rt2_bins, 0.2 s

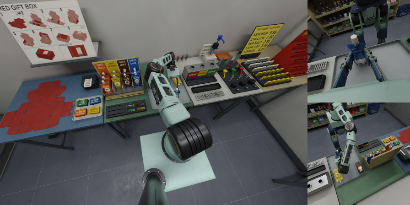R 419 -145 90, -85 1 -52, 1 100 0, 40. Base. Camera -15 121 757, 49 -10 -87, -20 -98 0

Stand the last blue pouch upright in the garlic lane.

0 128 128 127 128 128 128 141 128 128 128
